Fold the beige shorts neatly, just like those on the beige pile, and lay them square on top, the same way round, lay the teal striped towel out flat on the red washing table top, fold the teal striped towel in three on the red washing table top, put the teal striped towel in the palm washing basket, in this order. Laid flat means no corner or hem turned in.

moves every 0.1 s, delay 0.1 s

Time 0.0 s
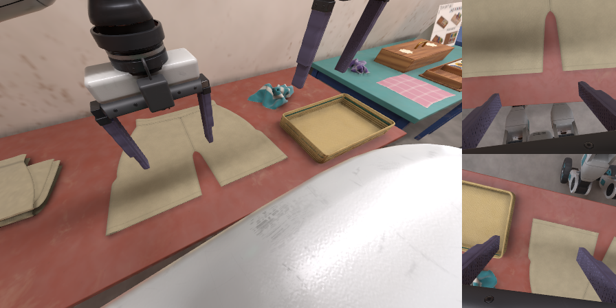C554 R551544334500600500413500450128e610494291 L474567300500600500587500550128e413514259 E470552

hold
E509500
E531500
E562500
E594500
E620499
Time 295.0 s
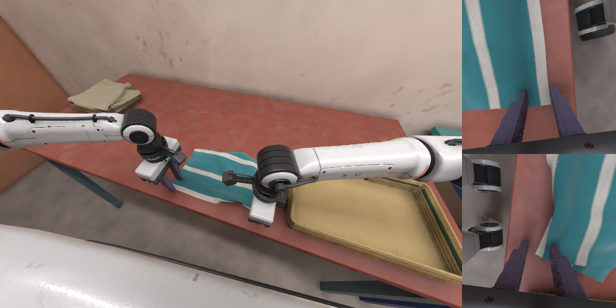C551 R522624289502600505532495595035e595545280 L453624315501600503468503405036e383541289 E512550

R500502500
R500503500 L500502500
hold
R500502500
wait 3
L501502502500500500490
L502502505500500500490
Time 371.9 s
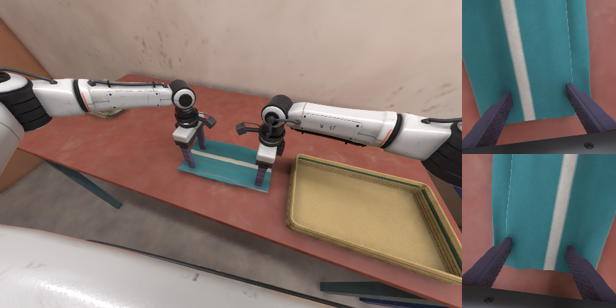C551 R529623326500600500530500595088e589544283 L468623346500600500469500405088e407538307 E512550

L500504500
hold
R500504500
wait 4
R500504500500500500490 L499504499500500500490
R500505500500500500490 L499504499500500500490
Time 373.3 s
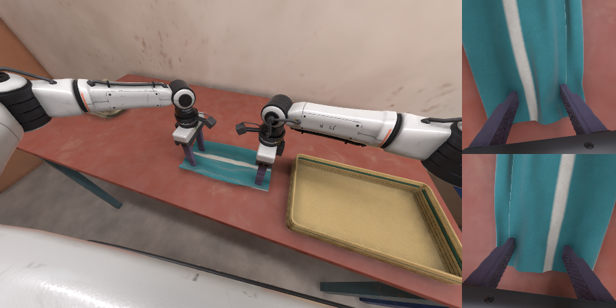C551 R529623326500600500530500595079e589544283 L468623346500600500469500405068e407538307 E512550

L500505500
R501504500500500500497
hold
R501505500 L499504500
hold
hold
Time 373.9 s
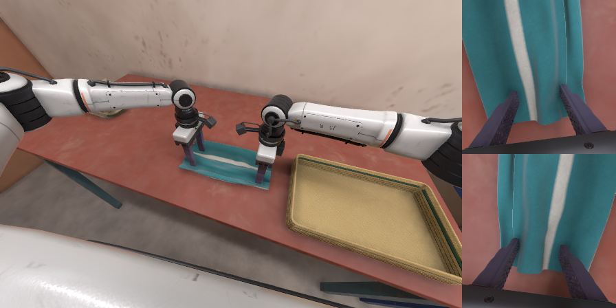C551 R529623326500600500530500595067e589544283 L468623346500600500469500405068e407538307 E512550

hold
R501505500500500500490 L500504500500500500490
R501505500500500500490 L500504500500500500490
R501505500500500499490 L499504500500500500490
hold
R501505500500500500490 L500504500500500500490
R501505500500501500490 L500504501500500500490
L499504501500500500497
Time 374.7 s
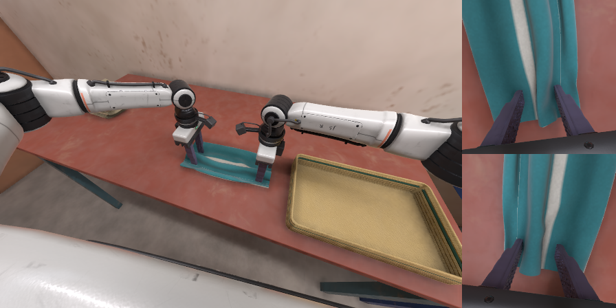C551 R529623326500600500530500595047e589544283 L468623346500600500469500405049e407538307 E512550

R501504500 L499504500
hold
R501505500
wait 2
R501505500500500500490 L499504500500500500490
R501505500500500500490 L499504500500500500490
R501505500500500500490 L499504500500500500490
R501505500500500500490 L499505500
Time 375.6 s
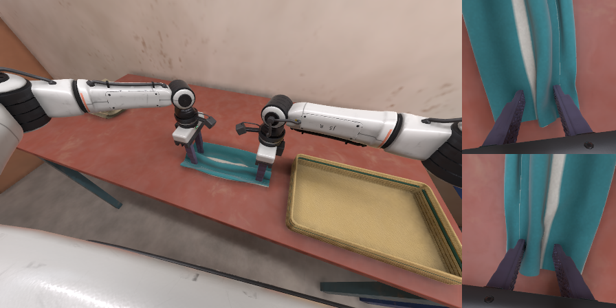C551 R529623326500600500531500595038e589544283 L468623346500600500469501405047e406538307 E512550

R501505500500500500490 L499505500500500501490
R501505500499500499490
R501505500499500499490 L499504501
R501505500500500500500
hold
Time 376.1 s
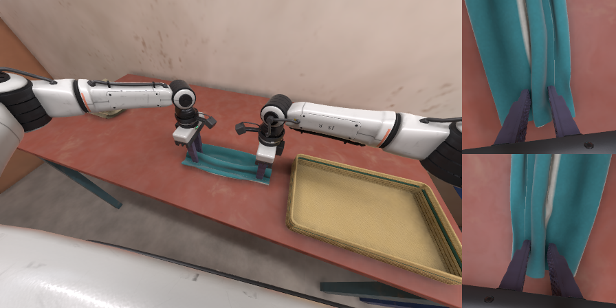C551 R529623326500600500531500595028e589544283 L468623346500600500469500405030e407538307 E512550

L499505500
hold
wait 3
R501505500500500500490 L499505500499500500490
R501504500500500500490 L499504500499500500490
R501505500499500500490 L499505500500500500490
